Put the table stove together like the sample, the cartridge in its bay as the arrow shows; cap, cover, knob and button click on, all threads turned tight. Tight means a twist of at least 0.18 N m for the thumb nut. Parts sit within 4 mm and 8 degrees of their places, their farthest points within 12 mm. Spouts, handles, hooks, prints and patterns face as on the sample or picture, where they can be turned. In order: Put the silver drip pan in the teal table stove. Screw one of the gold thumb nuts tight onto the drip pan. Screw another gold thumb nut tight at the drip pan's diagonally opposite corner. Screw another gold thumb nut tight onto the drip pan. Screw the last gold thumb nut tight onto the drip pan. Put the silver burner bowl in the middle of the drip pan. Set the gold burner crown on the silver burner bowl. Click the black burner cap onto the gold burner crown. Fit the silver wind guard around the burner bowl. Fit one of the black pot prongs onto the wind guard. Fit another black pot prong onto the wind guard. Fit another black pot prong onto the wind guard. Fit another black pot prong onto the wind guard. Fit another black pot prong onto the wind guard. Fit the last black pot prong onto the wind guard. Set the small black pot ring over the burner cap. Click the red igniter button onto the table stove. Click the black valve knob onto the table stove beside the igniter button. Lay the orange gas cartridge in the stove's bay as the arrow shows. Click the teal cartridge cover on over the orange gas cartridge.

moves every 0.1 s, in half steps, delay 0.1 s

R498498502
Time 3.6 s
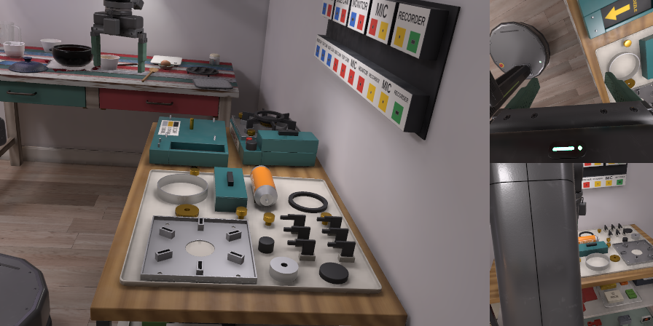C522 R426559545500600500597500476110e341469564

B499498499
B496493498
B492485496
B487477494
B483469491
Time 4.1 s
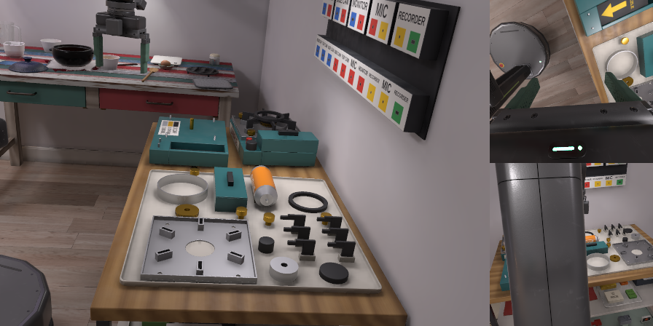C522 R431559540500600500597500475110e346469559

B479463489
B476457488
B473453487
B470448485
B468444484
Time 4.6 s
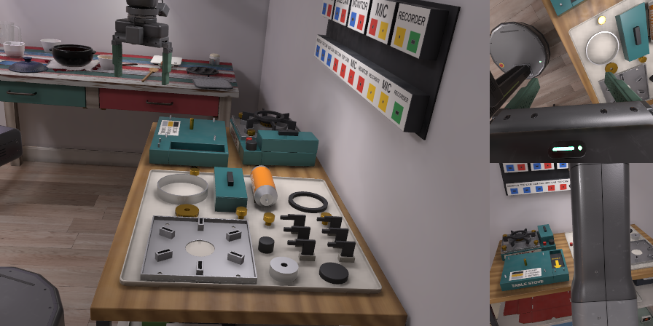C522 R450559514500600500595500470110e366469538

B467441483
R498500500 B466440483
B465439482
B465438482
B465439483
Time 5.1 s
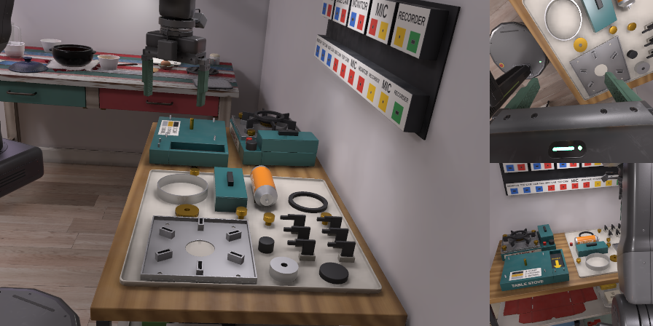C522 R474559477500600500593500464110e392469507

B467441484
B468445484
B470448484
B473452486
B477458488
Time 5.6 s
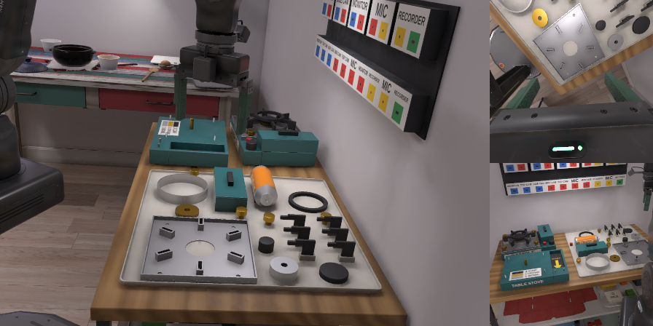C522 R493559443500600500591500459110e413469477

B480464490
B483470492
B487477493
B491485495
B496492498
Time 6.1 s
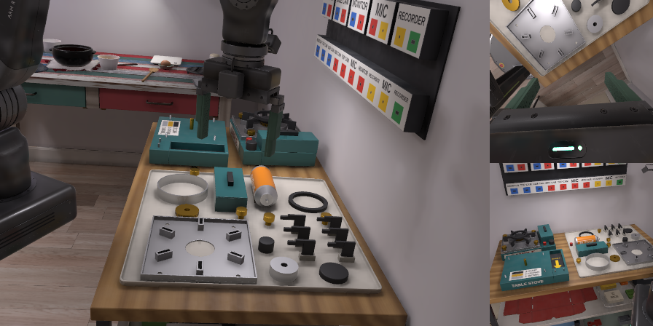C522 R502559425500600500590500456110e423469462

hold
hold
hold
hold
R498502502
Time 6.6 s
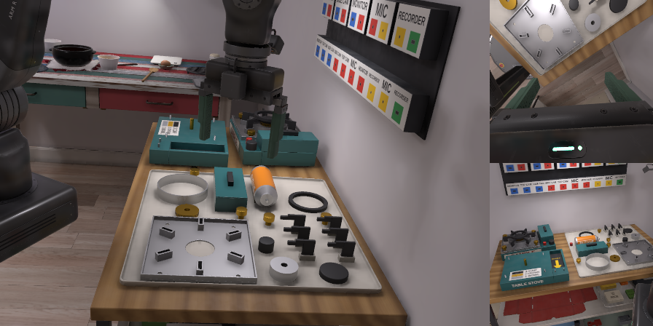C522 R502559425500600500590500456110e423469461

R487510513
R474522528500500500460
R459540545500500500460
R448560559500500500460
R441576566
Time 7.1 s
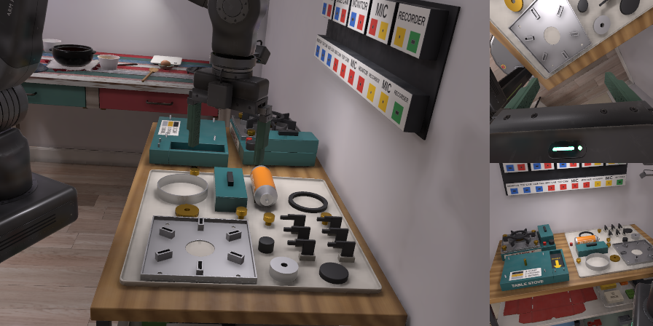C522 R495568433500600500590500456110e419466465

R439586568
R441592566500500500460
R444596562500500500467
R448600559
R450602555
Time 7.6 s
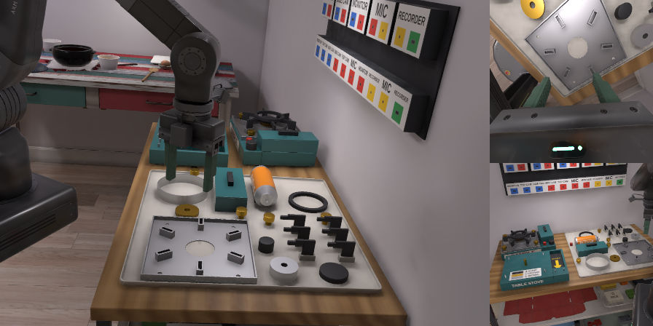C522 R479594450500600500590500456053e420467470

R457598547
R465588538
R476566524
R487542513
R494520506
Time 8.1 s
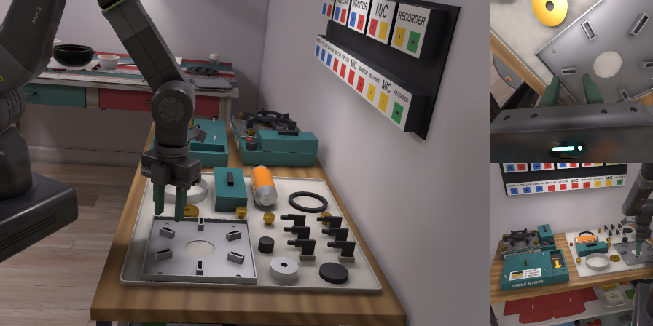C522 R472614459500600500590500456037e433473474

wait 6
R498498502
hold
hold
hold
R498518500
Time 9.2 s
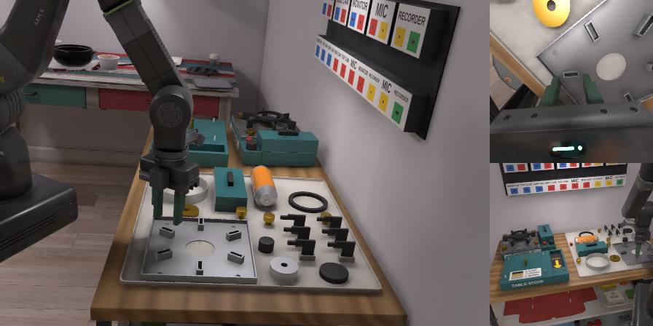C522 R471615459500600500590500456037e433473474

R498536500
R498542500
R498536500
R498522500
hold
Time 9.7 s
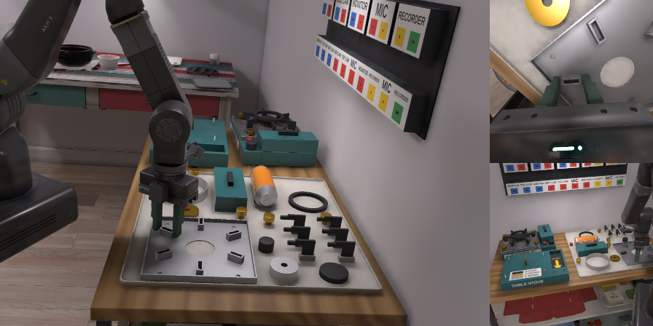C522 R471624459500600500590500456037e442479474

hold
R498498502500498498462
hold
R500498500500500500500
hold
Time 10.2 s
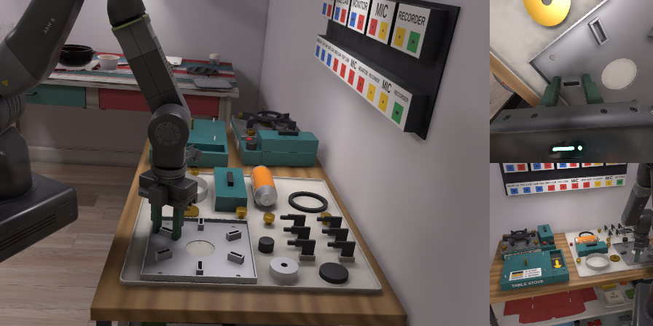C522 R471624459500600500590500457030e442479475

hold
hold
R498478504
R497456512
R494436536
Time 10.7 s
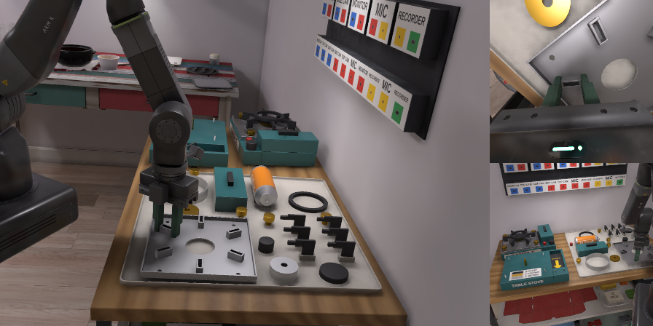C522 R471620460499600500590501456030e438476475

R490428561
R488432591
R486442611
R484456623
R483464629
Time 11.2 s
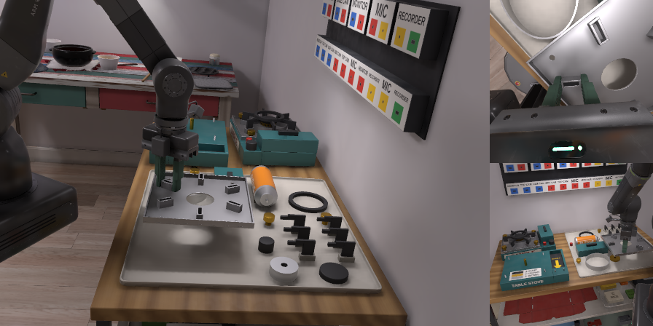C522 R468604485499600500590500456030e419467486

R483472631
R483476631
R483480631
R483484633
R483488633
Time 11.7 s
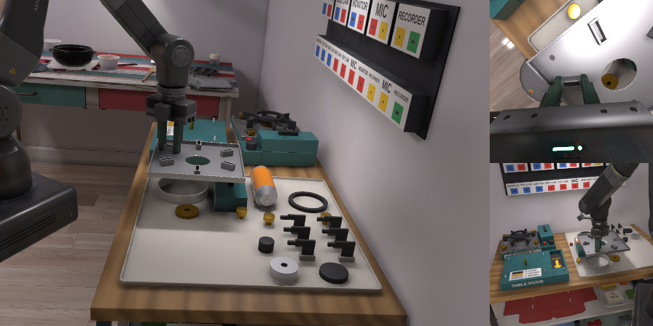C522 R463598520500600500590500456030e411467499

R483490633
R483494633
R483496633
R483498631
R483498631
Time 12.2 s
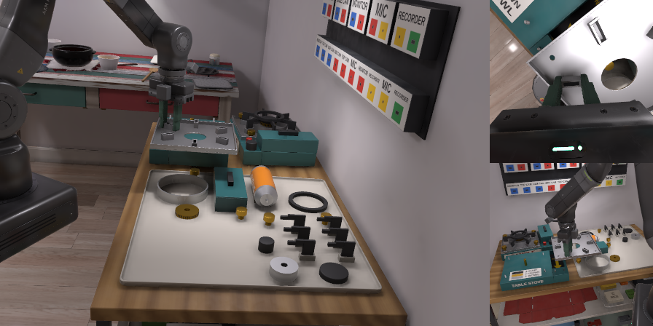C522 R458597555499600500590500456030e409471515

R485500633
R485502633
R483506631
R483508629
R484512619
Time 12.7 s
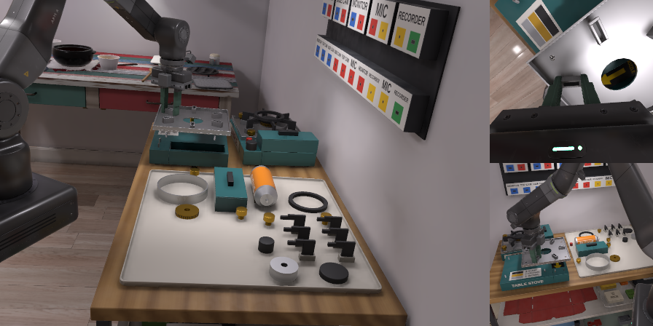C522 R453598591499600500590500456030e408482534

R487516603
R491516574
R497514544
R499508518
hold
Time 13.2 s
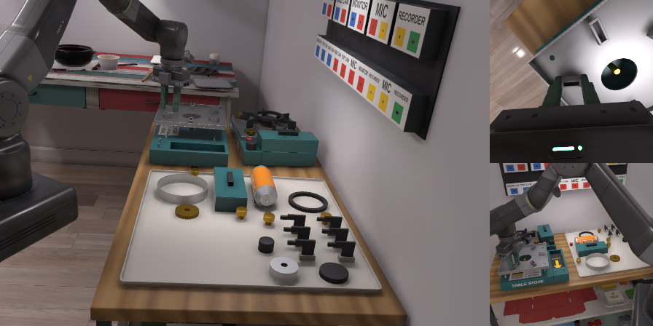C522 R451603608499600500590501456030e408492545

hold
hold
R500496498498498496500
R500498498
R500510498500500498500
R502520498
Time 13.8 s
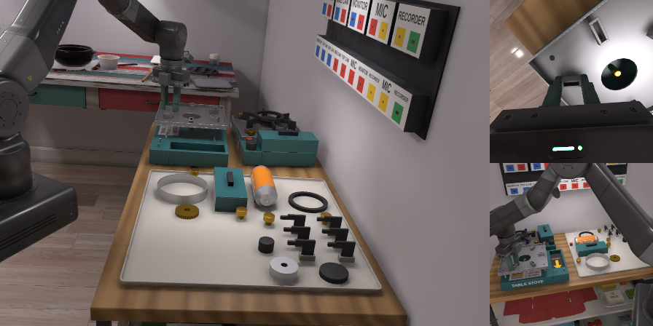C522 R451603608501600500590499457030e408492545

R502524498
R500522498
R500518498
R500518498
R500518498
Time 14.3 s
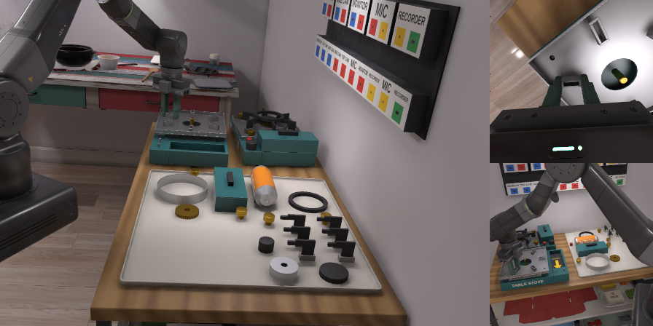C522 R451610608500600500590500457030e409495548

R500516498
R500508498
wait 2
R498502498500500500510
R498502498500500500508
hold
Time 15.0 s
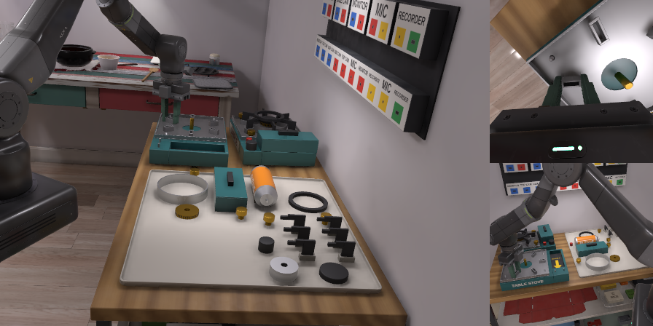C522 R451613608500600500590500457030e409496549

hold
hold
hold
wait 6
R500482498
R500466496500500500503
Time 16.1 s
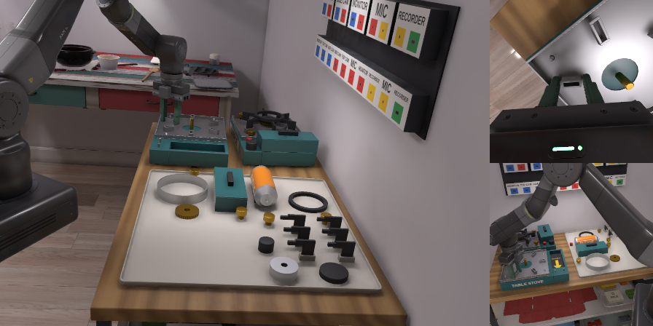C522 R451612608500600500590500457038e409496548

R505462484500496500503
R510470467500492500503
R520478441500484500503
R528482416500478500500
R535486396500472500500
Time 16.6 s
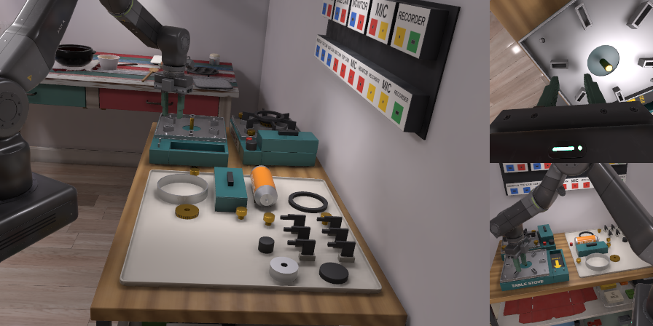C522 R456605596500600500594500467041e410488540

R538492386500470500500
R540498382500470500500
R540502382500468500500
R540504382498468500500
R540506384498470500500
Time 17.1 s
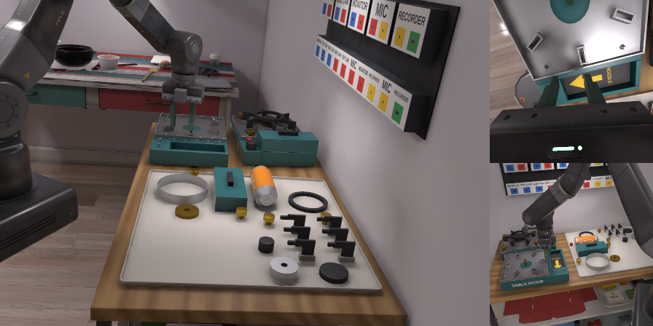C522 R467605566500600500600500496041e416480524

R540512384498470500500
R538518386500470498500
R533524398500472498500
R528528414498476500500
R518528443498484500500
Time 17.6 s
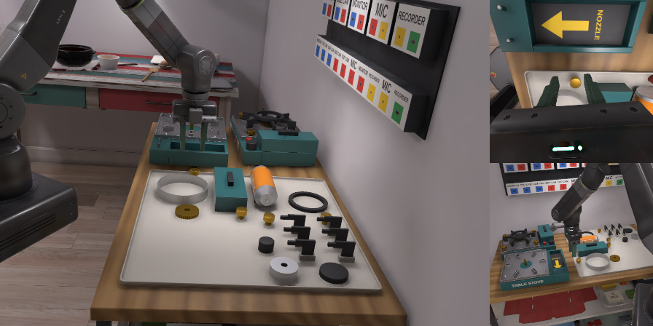C522 R477610538500600500598500521041e425478514

R508526470498492500500
R501514488
R498504496
R498498500500500498500
R498498500
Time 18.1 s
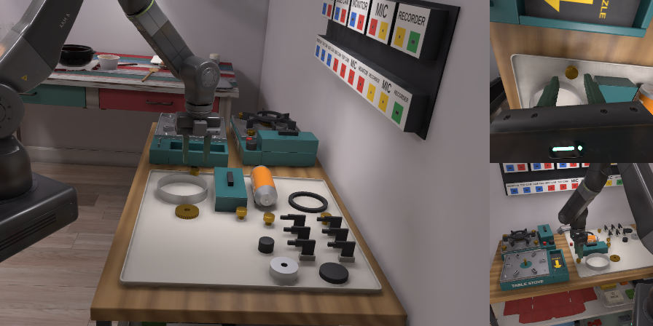C522 R478614534500600500597500525041e428480514

hold
R498500500
R500514500
R500530502
R498536500
R498530500
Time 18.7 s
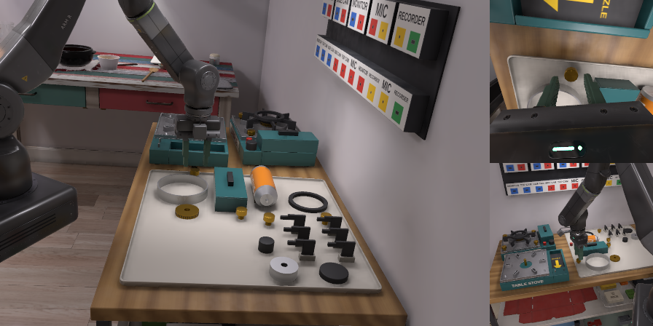C522 R479618534500600500597500525041e431483516

R498518498
hold
hold
R498496500500500500460
R498498500
hold
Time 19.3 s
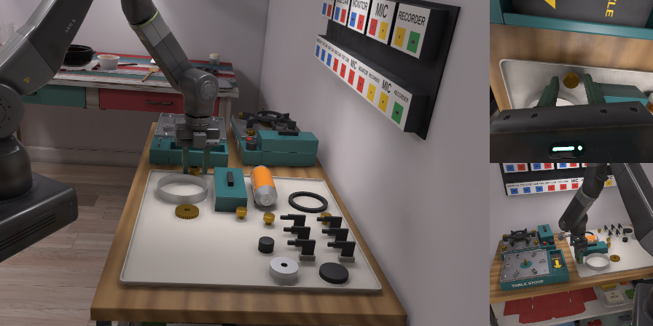C522 R479622534500600499597500525041e432484517

hold
hold
hold
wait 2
R496476502502496500500
R493456508502488500500
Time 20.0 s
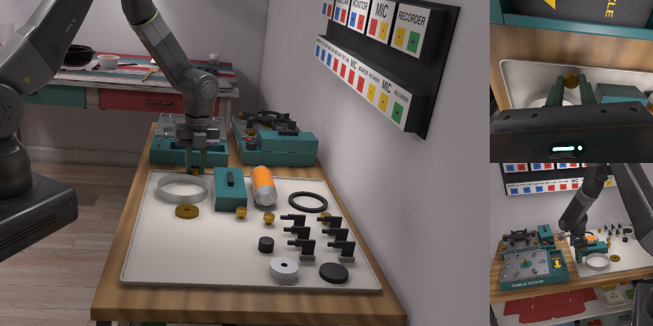C522 R478621534500600500597500525024e432483517

R482440525500468500500
R473438542500444500500
R464444556500426500500
R460456561500416500500
R459466565500410500500
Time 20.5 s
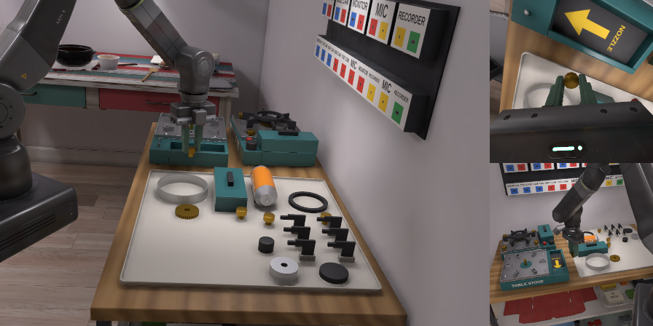C522 R472607544500600500575500566024e420476516

R459474567500410500500
R459480567500410500500
R459486565502410500500
R459492565502410500500
R460496563500410500500
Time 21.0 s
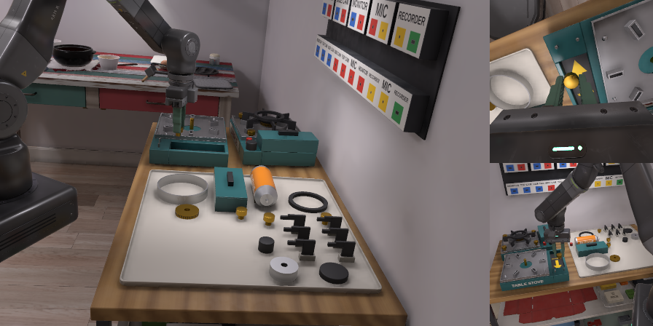C522 R462601562500600500500500600024e412476522

R464502562500416500500
R466508554500426500500
R475514536502448500500
R485516521502468500500
R493512508502484500500
